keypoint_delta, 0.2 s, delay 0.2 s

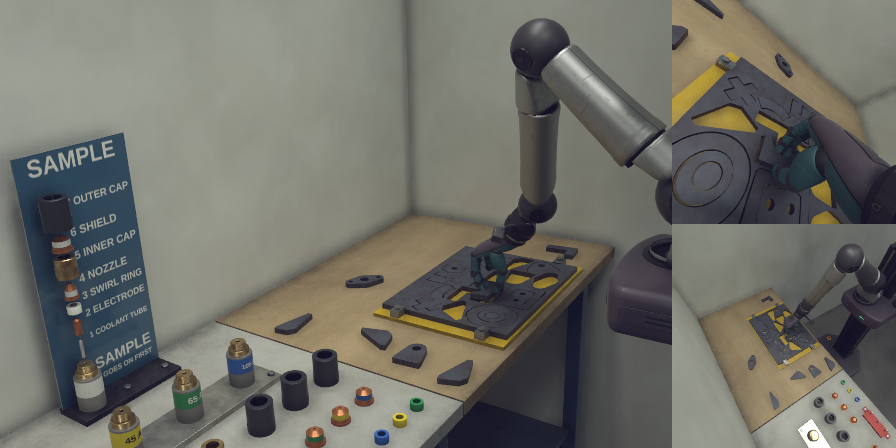R 300 679 1480, 4 100 1, -69 2 72, 16, tips 14 29 124, 24 59 125, 6 60 126, -10 43 56, -22 42 51. Base. Camera 723, -2 33 94, 100 6 0

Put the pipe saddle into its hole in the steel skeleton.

R499508499488502515509500493t502526491i498487495m499487494r500500500l500500500 B500500500
